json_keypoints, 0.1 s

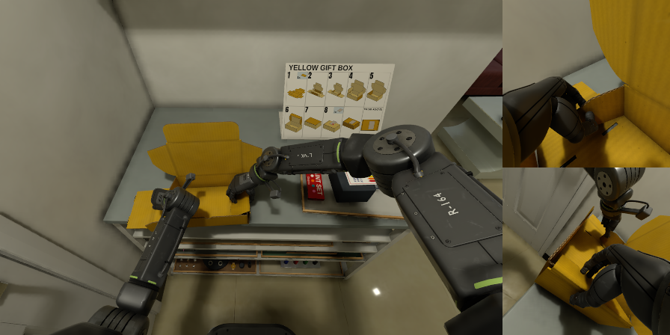R 506 32 822, 1 2 -100, -4 100 2, 36, tips 13 12 106, 18 59 106, 3 62 106, -11 54 99, -23 65 92. L 533 276 795, 46 1 -89, -16 -98 -9, 0, tips 17 -31 91, 16 -42 92, 6 -38 53, -9 -36 47, -18 -35 42. Base. Camera 126 0 1455, 63 0 -78, 0 -100 0
{"right": {"points": [505.1, 29.7, 941.7, 507.2, 3.8, 821.2, 505.1, 60.2, 822.3], "thumb": [13.0, 11.8, 105.7], "index": [18.0, 59.4, 106.0], "middle": [3.3, 62.3, 106.4], "ring": [-11.3, 53.6, 98.8], "little": [-23.2, 64.7, 91.8]}, "left": {"points": [477.4, 274.5, 901.6, 531.4, 265.9, 794.3, 534.5, 285.6, 796.2], "thumb": [17.4, -30.5, 90.9], "index": [16.2, -41.9, 91.7], "middle": [5.9, -37.9, 53.0], "ring": [-8.6, -36.0, 47.1], "little": [-18.3, -35.3, 42.4]}, "base": [0.0, 0.0, 0.000]}

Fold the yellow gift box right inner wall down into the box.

{"right": {"points": [506.1, 30.5, 933.4, 506.5, 10.7, 813.3, 505.2, 52.5, 813.6], "thumb": [13.1, 22.5, 104.3], "index": [17.8, 57.3, 106.5], "middle": [3.3, 59.9, 106.6], "ring": [-11.3, 51.8, 98.9], "little": [-22.9, 65.5, 91.8]}, "left": {"points": [478.3, 275.1, 901.1, 532.1, 266.3, 793.8, 535.3, 286.4, 795.7], "thumb": [17.3, -46.9, 80.8], "index": [19.6, -26.9, 79.5], "middle": [5.9, -37.3, 53.3], "ring": [-9.1, -35.4, 46.9], "little": [-17.7, -34.6, 43.1]}}
